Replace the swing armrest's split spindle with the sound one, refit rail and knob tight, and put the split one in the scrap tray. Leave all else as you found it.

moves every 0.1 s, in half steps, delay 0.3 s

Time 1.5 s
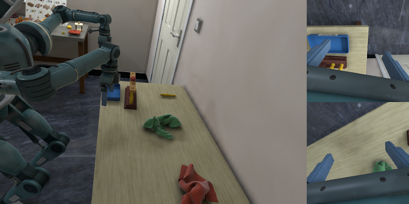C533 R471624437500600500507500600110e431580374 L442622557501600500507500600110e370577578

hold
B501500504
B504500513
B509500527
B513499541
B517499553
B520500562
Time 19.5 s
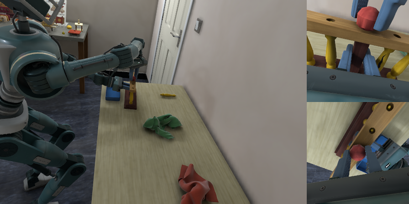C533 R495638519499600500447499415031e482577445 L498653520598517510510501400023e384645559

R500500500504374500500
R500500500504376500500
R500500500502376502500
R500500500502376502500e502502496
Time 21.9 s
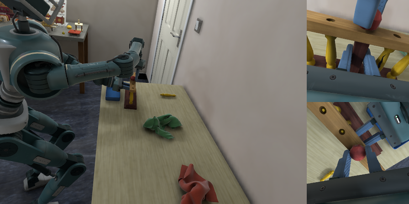C533 R495638518500600500406500533031e485587444 L498653520598517510510501400023e384645559

hold
R500500500502500502500
R500500500502504502500
R500500500500530502500
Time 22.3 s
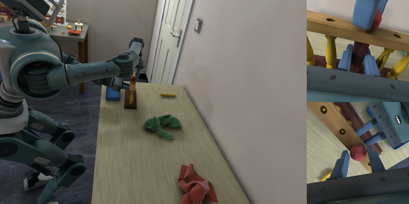C533 R495638518500600500406500533042e484586444 L498653520598517510510501400023e384645559

R500500502498560500500
R500500500498590500500e498490500
R500500500500612500500
R500500500500622500500
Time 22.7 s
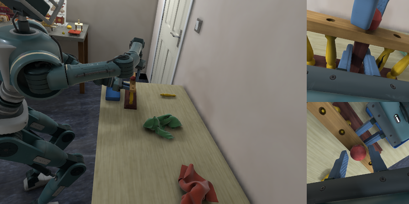C533 R495638518499600501409499541043e485587444 L498653520598517510510501400023e384645559

R500500500498624500500
R500500500498624500500
R500500500500626500500
R500500500500626500500
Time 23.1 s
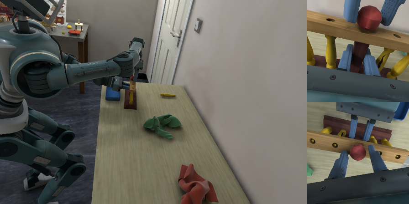C533 R495638518500600501460499591043e484585444 L498653520598517510510501400023e384645559

R500500500500624502500
R500500500500624502500
R500500500498624500500e496486502
R500500500498624500500
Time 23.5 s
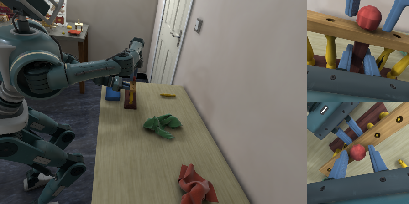C533 R495638518500600500555500583043e484584444 L498653520598517510510501400023e384645559

R500500500500624500500
R500500500500624500500
R500500500498624500500
R500500500498624500500
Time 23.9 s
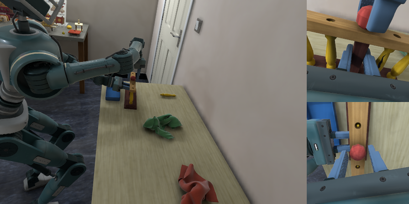C533 R495638519499600500598501521043e484582444 L498653520598517510510501400023e384645559

R500500500500624500500
R500500500500624500500
R500500500498626500500
R500500500498626502500
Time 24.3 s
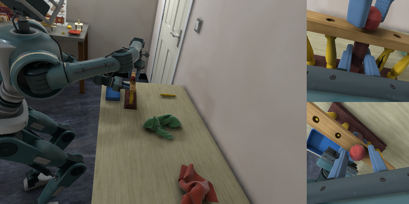C533 R495638518499600500578500437043e483581445 L498653520598517510510501400023e384645559

R498500500500624502500e496484500
R500500500500624500500
R500498500498624500500
R500500500498624500500
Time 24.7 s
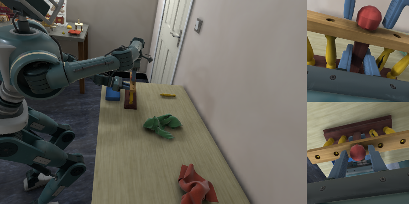C533 R495638519499600500500500400043e483579445 L498653520598517510510501400023e384645559

R500500500498620500500
R500500500500604500500
R500500500500582500460
R500500500500548500460
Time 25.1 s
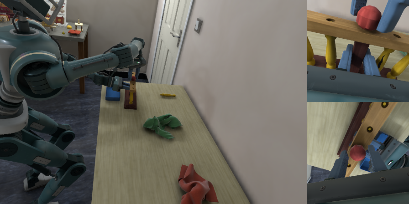C533 R495638518499600500423500437043e482576445 L498653520598517510510501400023e384645559

R500500500500518500463
hold
R500500500500494500500
R500500500500470500500
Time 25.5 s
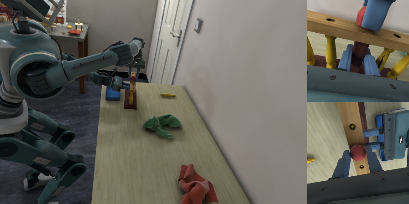C533 R495638518500600500400500492031e481574445 L498653520598517510510501400023e384645559

R500500500500440500500
R500500500500408500500
R500500500500388500500
R500500500502378500500
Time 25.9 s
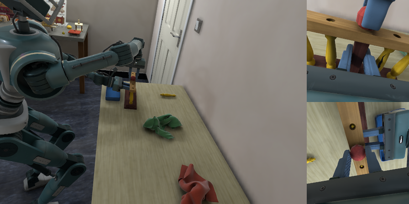C533 R495638518500600500401500484030e481574445 L498653520598517510510501400023e384645559

R500500500502376500500
R500500500502376500500
R500500500502376500500
R500500500502376500500
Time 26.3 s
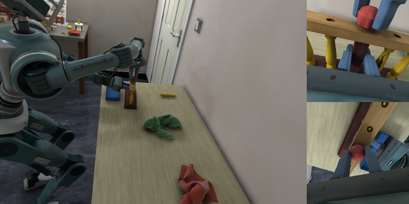C533 R495638518499600500438500422030e482577445 L498653520598517510510501400023e384645559

R500500500502376500500
R500500500502376500500
R500500500502376500500
R500500500502374502500e502502494
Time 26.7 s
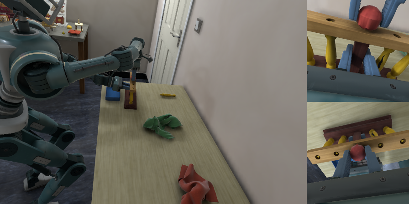C533 R495638519499600499532500405030e483580445 L498653520598517510510501400023e384645559

R500500500502374502500
R500500498502376502500
R500500498502376502500
R500500498502376502500
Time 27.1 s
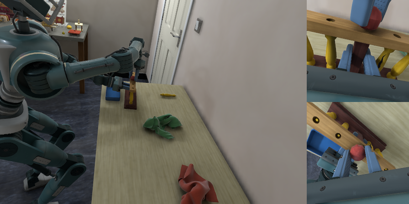C533 R495638519500600499589500455030e483581445 L498653520598517510510501400023e384645559

R500500498502376502500
R500500498500376502500
R500500500500376500500
R502500500500376500500
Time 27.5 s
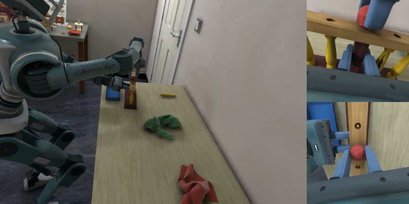C533 R495638519500600500591500541030e484583444 L498653520598517510510501400023e384645559

R502500500500376500500
R502498500502374500500
R500498500502376500500
R500496500502376500500
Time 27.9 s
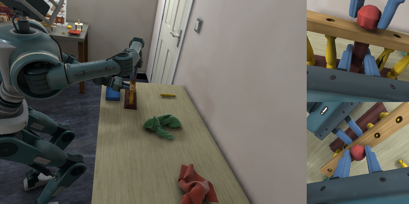C533 R495637519500600500526500597030e484584444 L498653520598517510510501400023e384645559

R500496500502378500500
R500494500502394500500
R500494500502418500500
R500494500502452500500
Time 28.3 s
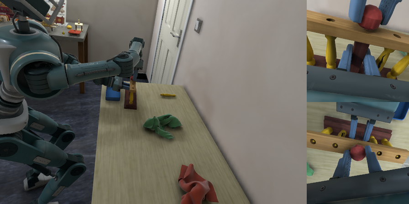C533 R495637518499600500433500574030e484586444 L499653520598517510510501400023e384645559

hold
hold
hold
R500500500500500500500
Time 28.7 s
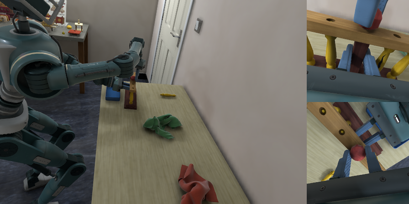C533 R495637518500600500406500534030e485586444 L499653520598517510510501400023e384645559

hold
hold
hold
R500500500
hold
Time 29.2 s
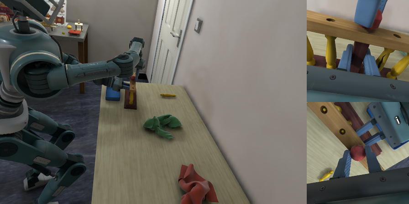C533 R495637518500600500406500533030e484587444 L499653520598517510510501400023e384645559

hold
hold
hold
R500500500500500500512
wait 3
R500498500500516502500
R500496500502544502500
R500496500500576500500
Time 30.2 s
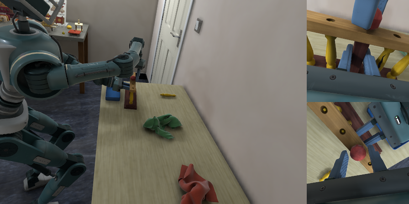C533 R495637518500600500406500533042e484586444 L499653520598517510510501400023e384645559

R500500500500604500500
R500502500498618500500
R500502500498624500500
R500502500500624500500
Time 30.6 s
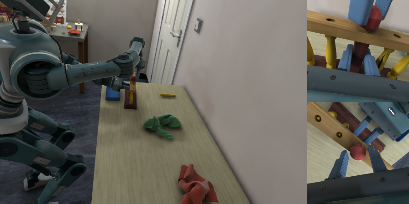C533 R495637518499600500419499559042e485586444 L499653520598517510510501400023e384645559

R500502500500624500500
R500502498500624502500
R500500500498626502500
R500500500498626500500
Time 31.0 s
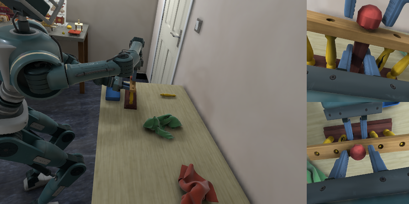C533 R495637519500600500492500600042e484586444 L499653520598517510510501400023e384645559

R500500500498624500500
R500500500500624500500
R500500500500624500500e498484498
R500500500500624500500
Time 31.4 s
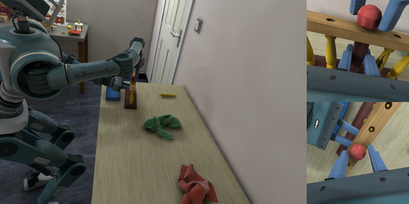C533 R495637518499600500573501569042e484585444 L499653520598517510510501400023e384645559

R500498500498624500500
R500500500498624500500
R500500500500624500500
R500500500500626500500
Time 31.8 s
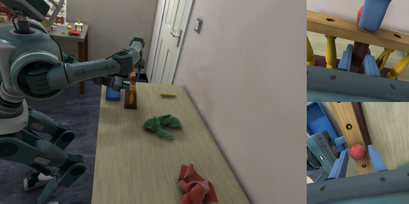C533 R495637518499600500599501488042e484583444 L499653520598517510510501400023e384645559

R500500500498626500500
R500500500498624500500
R500500500500624500500
R500500500500624500500
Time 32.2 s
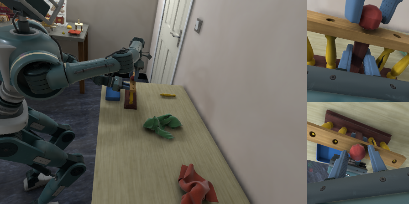C533 R495637518499600500543501410042e483581444 L499653520598517510510501400023e384645559

R500500500500624502500
R498500500500624502500
R500500500498624500500
R500500500498614500500
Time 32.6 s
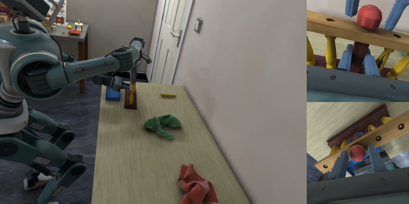C533 R495637518500600500467500406042e483580444 L499653520598517510510501400023e384645559

R500500500500596500500
R500500500500564500460
R500500500500530502460
R500500500500508502460
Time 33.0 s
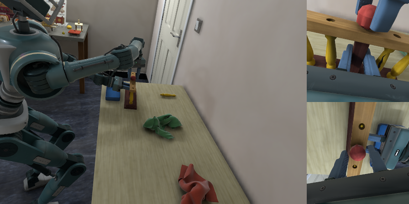C533 R495637519499600500407500463042e483578445 L499653520598517510510501400023e384645559

hold
hold
R500500500500500500467
R500500500
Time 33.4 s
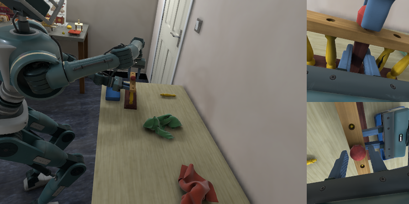C533 R495637518499600501400499492042e483577444 L499653520598517510510501400023e384645559

hold
R500500500500484498500
R500500500500456498500
R500500500500424500500
R500500500500396500500
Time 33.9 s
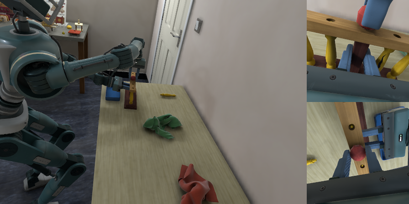C533 R495637518499600501400499492031e483577444 L499653520598517510510501400023e384645559

R500500500502380498500
R500500500502376498500
R500500500502376500500
R500500500502376500500
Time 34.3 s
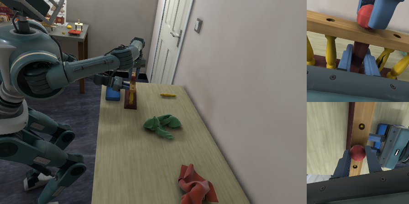C533 R495637518499600500416499446031e483579445 L498653520598517510510501400023e384645559

R500500500502374500500
R498500500504374500500
R500500500504376500500
R500500500504376500500
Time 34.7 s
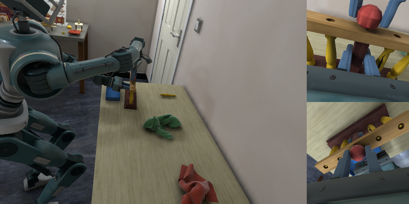C533 R495637518499600499488499401031e483581445 L498653520598516510510501400023e384645559

R500500498504376502500e504498494
R500500498502376502500
R500500498502376502500
R500500498502376502500
